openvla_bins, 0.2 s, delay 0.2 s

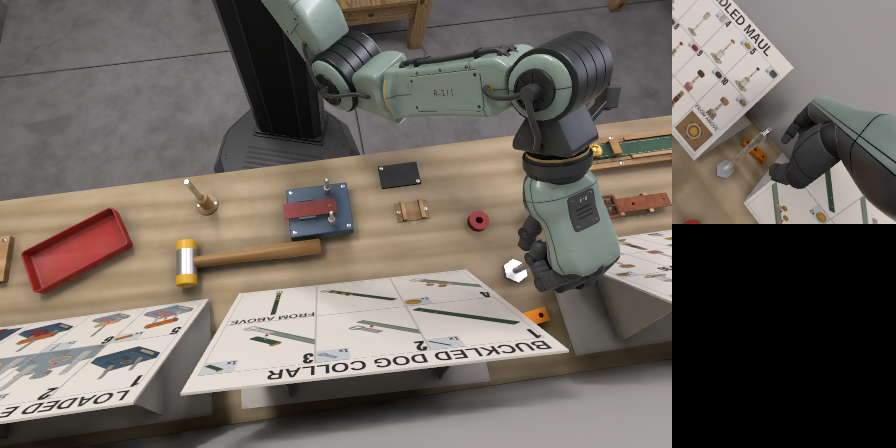R 286 51 534, 1 43 90, 42 82 -40, 24, tips 19 26 148, 20 86 150, 8 53 90, -13 48 80. Base. Camera 708, -1 -34 -94

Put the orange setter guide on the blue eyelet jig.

136 144 132 128 128 128 54 128 128 128 128 128 128 128 128 128 128 128 128 128 128 128
